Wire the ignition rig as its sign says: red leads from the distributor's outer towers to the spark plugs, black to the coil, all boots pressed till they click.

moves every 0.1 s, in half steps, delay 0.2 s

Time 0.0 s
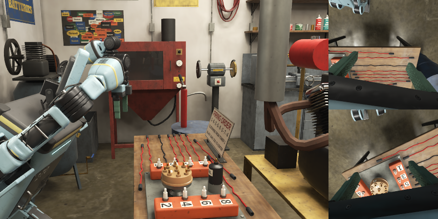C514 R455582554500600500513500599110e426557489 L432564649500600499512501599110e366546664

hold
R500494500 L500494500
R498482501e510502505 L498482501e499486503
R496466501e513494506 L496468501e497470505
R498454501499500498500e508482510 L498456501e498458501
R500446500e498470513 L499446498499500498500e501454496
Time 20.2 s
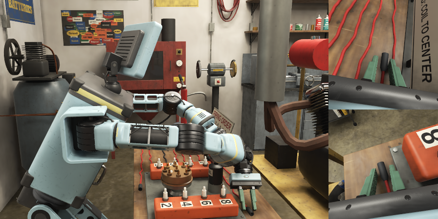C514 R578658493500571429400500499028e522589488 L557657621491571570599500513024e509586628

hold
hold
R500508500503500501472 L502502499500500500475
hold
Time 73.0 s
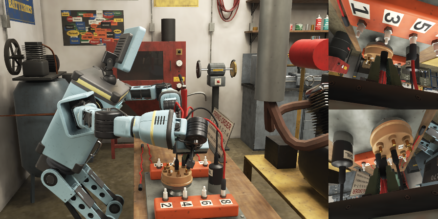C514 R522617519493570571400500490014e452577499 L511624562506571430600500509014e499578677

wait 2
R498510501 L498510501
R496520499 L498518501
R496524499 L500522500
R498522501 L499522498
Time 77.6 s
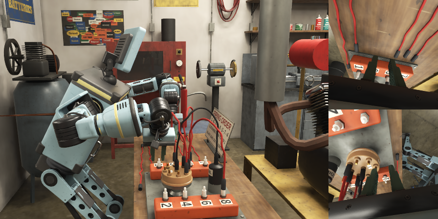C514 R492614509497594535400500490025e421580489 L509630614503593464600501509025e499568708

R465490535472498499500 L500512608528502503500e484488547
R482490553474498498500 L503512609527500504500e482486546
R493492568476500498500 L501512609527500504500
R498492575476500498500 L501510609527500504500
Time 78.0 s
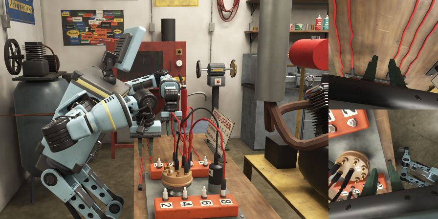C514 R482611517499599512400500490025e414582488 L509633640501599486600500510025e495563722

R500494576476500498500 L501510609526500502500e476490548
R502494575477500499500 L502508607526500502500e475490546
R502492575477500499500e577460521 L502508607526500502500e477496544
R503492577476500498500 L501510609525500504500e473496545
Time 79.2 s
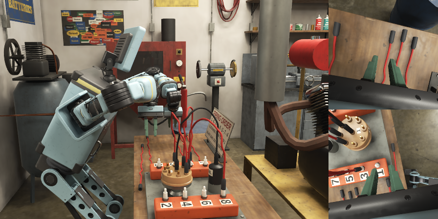C514 R488610566503591459400499490025e464554515 L511639705496592539600501509025e481562748

R566556558486500496500e565488598 L520514514515500501500
R570558559487498498500e558490603 L519514513515500501500
R572558558487498498500 L517516513515500501500
R572558558487500498500 L518516511515500501500
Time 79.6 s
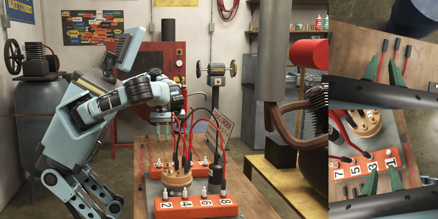C514 R503622579504586449400499490025e479553536 L515642709495586550600501509025e484563744

R570558559487500498500 L518516511515500501500
R570558559486498496500 L519516513515500501500e518504473
R570558559484498497500 L517514513515500501500e518502471
R572558558485500499500 L519514513515500501500
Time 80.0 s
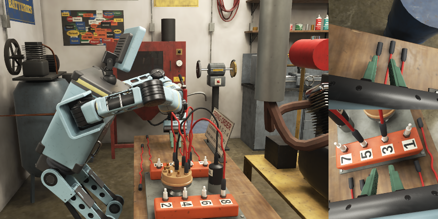C514 R518635591505579440400499491025e490562558 L520645712494580560600501509025e489565738

R567554554487500498500 L516514511515500501500
R560548547489498498500 L514514510513502500500
R546536535491498497500 L511510509509502501500
R531524523 L508506506506500500500
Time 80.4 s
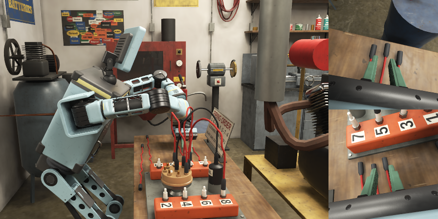C514 R532646603506572431400499491025e494576580 L523648714494573568600500509025e492567732

R518514511497500499500 L505504503
R509506503
hold
hold
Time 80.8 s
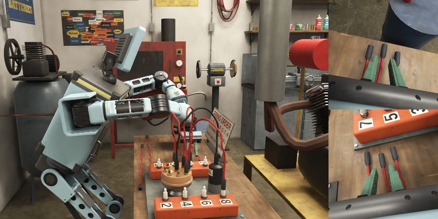C514 R537650607506570429400500491025e493581587 L525649715494571570600500509025e493568731

hold
hold
R503514478e502496487 L497516522
R507528458 L495532542
R506534456502500499500 L496538544503498501500e492530528
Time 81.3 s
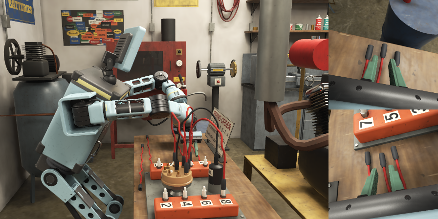C514 R537651605507570429400500490025e493581586 L524650717494571570600500509025e492569732

R502534463 L497534535e492536528
R502528476 L498528524
R502518489 L498518511
R501508497 L501508504
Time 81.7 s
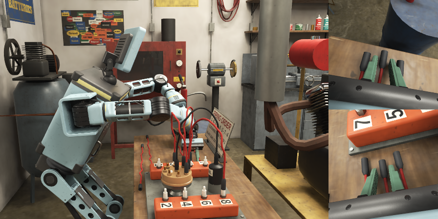C514 R538658597507571430400500491025e494583580 L523658725492570571600501510025e491575737

hold
R501508497501500502500
hold
R501508497501500502475 L501506502498500501475
hold
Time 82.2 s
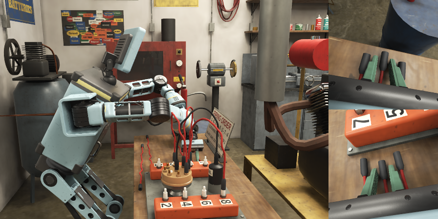C514 R538658597507571430400501490025e494584580 L523658725493570571600500510025e491576737

hold
L501506502500500500500
hold
hold
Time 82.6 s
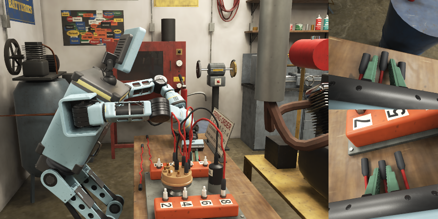C514 R539658597508571430400501490014e494584580 L524658725493570571600500510021e491576738

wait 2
R497506497 L501504502
R497500499 L502498499
R496490499 L501488497
R489472498 L501472489
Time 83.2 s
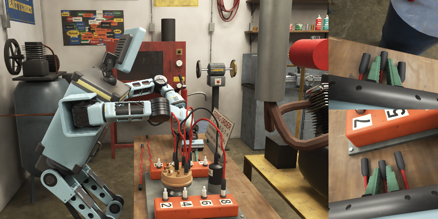C514 R538658597507571430400501490014e494583580 L524658725493570571600500510014e491575737

R479454494504500499500e498452475 L502462480497500499500
R463444485506500500500 L504454469496498499500
R449440473509500501500 L507450458491498499500
R435440463511500502500 L506454449489498498500
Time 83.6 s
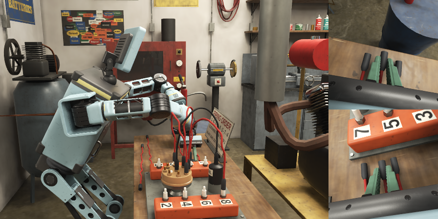C514 R534649595508572432401501490014e494574574 L524651721493572569599500510014e490571737

R426434455511502502500 L509452444489498498500
R421434453511502502500 L508454442489498498500
R421436453511500502500e462440413 L508454442488498496500
R423436452511500502500 L509454444488498496500
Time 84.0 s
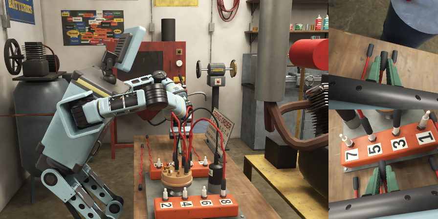C514 R518635587507578438401501490014e489561555 L526640709493577563599499512014e491566734

R423436452513502502500 L511454444486498496500
R426438451514502504500 L509458440486496496500e504478475
R430442448516500505500 L509460434484496495500e506480473
R437450445520500504500 L508466423479496494500e504482475
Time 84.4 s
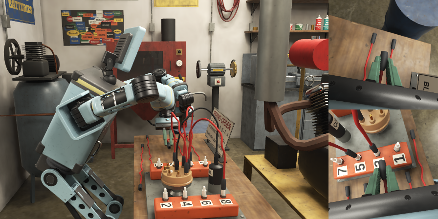C514 R501622576507584446401501490014e478551535 L528631697495583555599497514014e492562729

R447458442527502504500 L505472416475496494500
R457466436532502506500 L505478408470494491500
R464472432535500505500 L506486399465494491500
R468476431535500505500 L505486395463494489500e508500478
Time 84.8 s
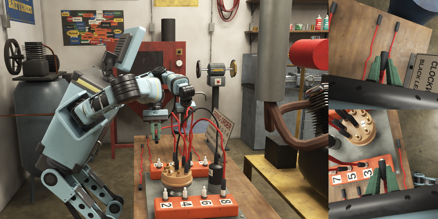C514 R489612564504593464400501490014e459552512 L529624678498592538598495518014e493559724

R469476432535500505500e392576416 L504486393463492489500e507498477
R469474432537500504500e397586433 L504486393463492489500e507502477
R468476431538500506500e397578450 L504488393463494489500e511508475
R470476430536500507500e404566465 L505486395463494489500e509506476
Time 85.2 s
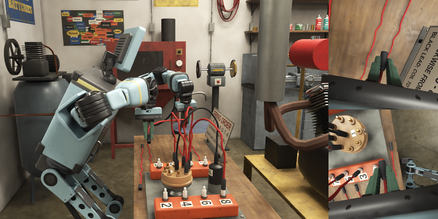C514 R482606549502600491400501490014e435568494 L530621655504599511597494525014e495560718

R471476432535500505500 L505486395465494489500
R480480435535500505500 L509488394465492489500
R495488441535500503500 L512492392465492491500
R518500452533500504500 L517500393467494490500e512520460
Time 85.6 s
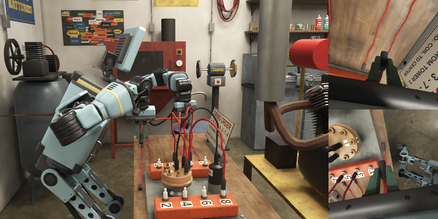C514 R476601534498598519400500490014e416580488 L530618631512598485595493531014e497562712

R540512461529500505500 L521506394470494491500e511520452
R557524470527500504500 L526508394472494492500e511524444
R571530474526500502500 L530512395474496492500e509532440
R576532476526500502500 L531514397474496492500e508534436
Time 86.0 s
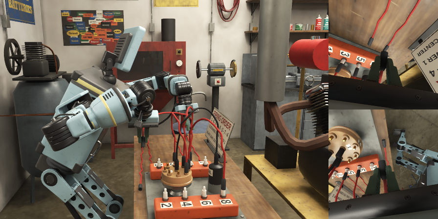C514 R483604524496591541401500490014e415582488 L534619608518591464593496537014e500567701

R579532478526500502500e529490505 L530514395474494492500e502534432
R579532478524502502500 L530514395474494492500e499534429
R577534478525500504500 L529516397476496491500e495540428
R570530481522500503500 L528516406478496491500e490538434
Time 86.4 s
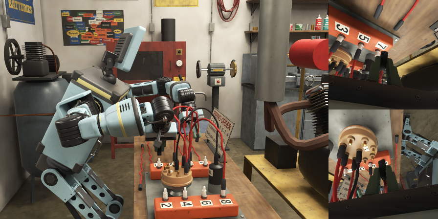C514 R500611518494581558400500490014e427579490 L540621584524582448591499540014e500574686

R560524484519500500500 L524510420480496492500e488528439
R543518490513500500500 L517510444485496494500
R525510494509502501500 L512506466492498496500
R512504498 L506502485
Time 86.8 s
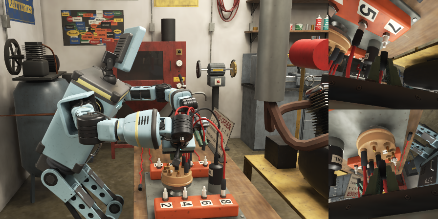C514 R512616514493572569401500490014e441580494 L545624567529572437590500543014e498581672

R504502501500500500500 L501502496
hold
hold
hold
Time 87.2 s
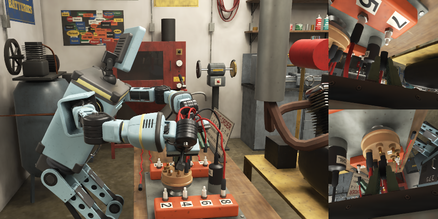C514 R514617514493571570400500490014e443580495 L545624565530571437590500543014e497582670

R497510499 L503510501
R496518499 L503518501
R498522501 L502522499
R500522500 L502518499
R500520500 L500518500
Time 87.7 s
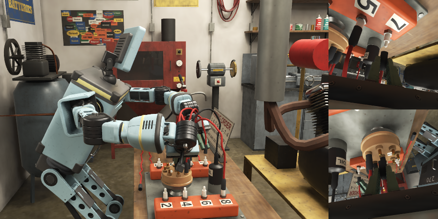C514 R514619514493571570400500490014e443581494 L546626565530571437590500543014e497584670

R500518500 L500518500
R500518500e502498499 L500520500
R500518500 L500522500
R500514500 L500518500
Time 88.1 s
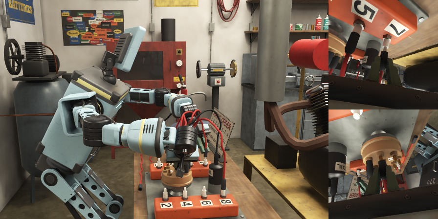C514 R514624514493571570400500490014e443582494 L546630565530571437590500543014e497586670

hold
hold
hold
R500522500 L502526499
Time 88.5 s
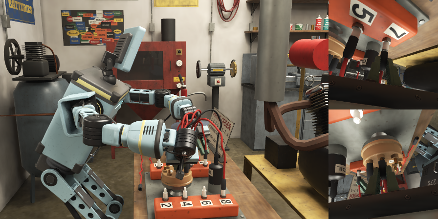C514 R514625514494571571400501490014e443582494 L546631565530571436590500543014e497587670

R500536500 L502540499
R500544500 L502548499
R500546500 L502550499503500503500
R500544500 L502552499
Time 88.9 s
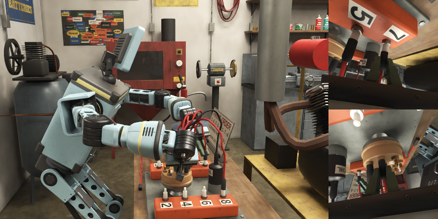C514 R514626514495570571400502491014e443583495 L545633565531569435590499543014e497588670

R500540500 L502548499e497510491
R500524500 L502530499
R500506500 L502510499
R500502500 L502506499
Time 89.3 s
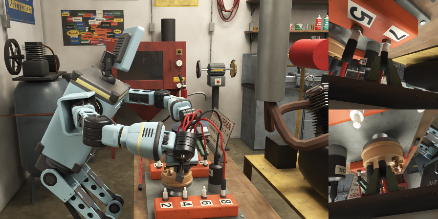C514 R514626514494570571400502491014e443583495 L545633565532568434590500543014e497588671

hold
hold
L500500500500500500500
hold
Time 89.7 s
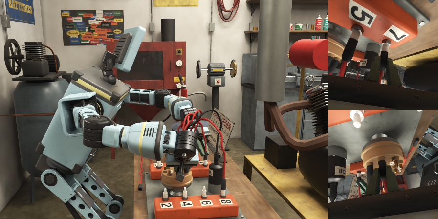C514 R514626514493571570400501490014e443583494 L546633565530571436590500543014e497587670

hold
hold
R497502499501500502511 L500500500500500500510
hold
hold
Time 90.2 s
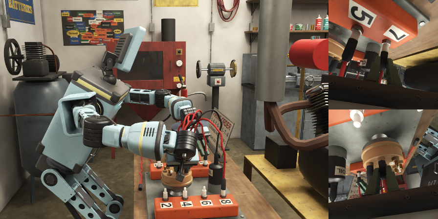C514 R514626514493571570400500490017e443583494 L546633565530570436591500543014e497587670

hold
R502498499 L499500503
R502494493 L498496507
R502486487 L496490514501498502500
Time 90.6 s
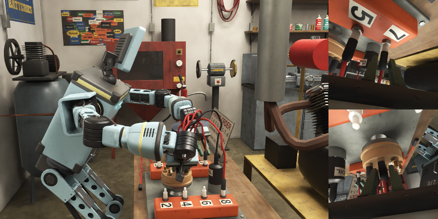C514 R514626514493570571400500490025e443583494 L545633565530570436591500542024e497587671

R501478477497500499500 L491478524
R497472472496500499500 L486472539504502501500
R489470472489500499500 L483476556509504501500
R479476475482500498500 L483484573514504504500
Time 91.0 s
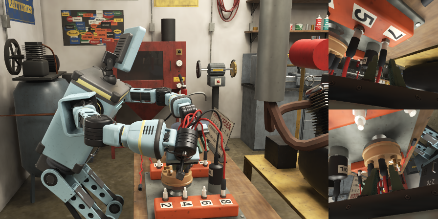C514 R513622509493571570400500490025e444581495 L544629570530572437590500543024e499583677

R467484484476500498500 L483496588523504507500e507468559
R458490489472498497500 L483508599528506509500e504464556
R453492493467498496500 L483514605533506510500
R452494495467500496500 L484516609535506509500
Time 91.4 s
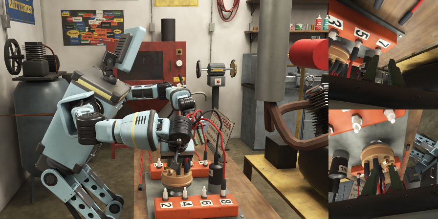C514 R507618506494582557400500490025e435580492 L540627589525582448592497540024e501576690

R456496502467500496500 L486518608533508510500
R461500511467500496500 L484518609533508510500e497482547
R469502527467500496500 L484518609533506510500e494480546
R479506543468498498500e485500499 L482518609533506510500e492480545
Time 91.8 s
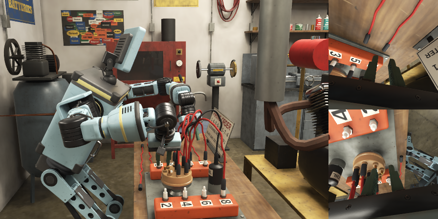C514 R497617506497594534400500490025e423581489 L537631612517593468594494534024e501572702

R488510559470498498500e504496501 L481520608531506511500e489484544
R493512572470500498500 L480520610533506510500
R496510575470500498500 L479516608532506508500
R495510573470500498500 L481518608530506509500
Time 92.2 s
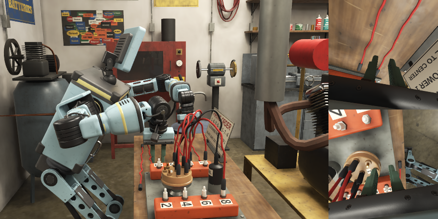C514 R494619519499599510401500490025e423580489 L533634636510599491596493529024e499569712

R495510573472500497500 L481518608530504509500e487488538
R495512573472500497500 L479518608530504509500e487488536
R495512573470500498500e575466528 L481516606530506509500e485490537
R495510573469498496500 L481518608530506509500e486494534
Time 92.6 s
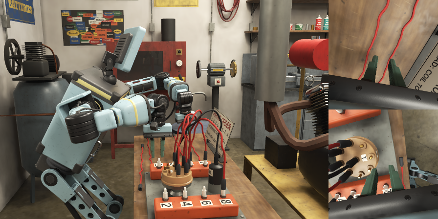C514 R493621535501599488400500490025e435576492 L529638660504599513597493524024e496567722

R497510573469500496500 L481518608530506509500e486498534
R500512574472500497500 L479516602530504509500e486496532
R508516575474500498500e600458578 L481516593528504508500
R519522574474500498500e599456593 L481514580526504508500
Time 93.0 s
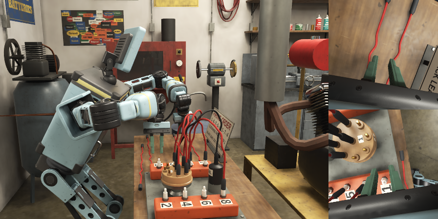C514 R493623551504594465401500490025e455568503 L525642683499594534598494518024e493566730

R532528576478500497500e594458610 L484514565523504507500
R543536578480500498500e587476614 L485514549521504506500
R556540578482500498500e580498619 L485510537518504504500
R560546579484500497500 L485512530516504505500
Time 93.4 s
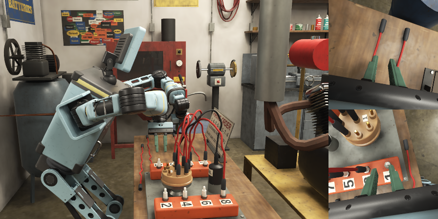C514 R500629568505586449401500490025e476560525 L522645698496586550599496514024e491566733

R562544578485498499500 L486510528516502505500
R562544578485498499500 L486510526516502505500
R565546580484500497500 L486512526516502505500
R562544576484500497500 L486512526514502504500
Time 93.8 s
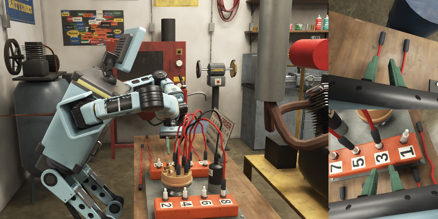C514 R513639585505579439401499490025e490566551 L518647704494579561599498512024e492567732

R554538566487498498500 L489510525514504504500
R543532553491498499500e507534584 L490506520511502502500
R531522536493498498500 L492504513507500502500
R518512521 L496502506504500501500
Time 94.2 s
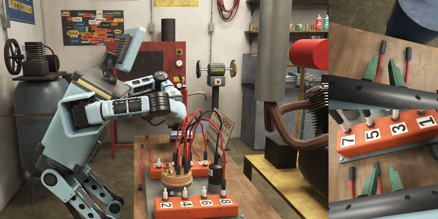C514 R525648599506572431400499490025e494576573 L516649710494572569600500510024e493569732

R507506508 L499502503
R503500501500500500500
hold
R500500500
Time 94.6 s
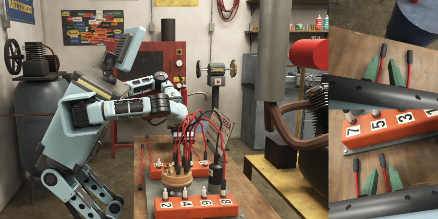C514 R528649602507570429401499490025e494578578 L515649711493571570600500509024e493569732

R501506491 L498506507
R503520472 L496520527
R505532458 L495534542
R506536460502502499500 L498536543501500502500
R504534469 L496534533
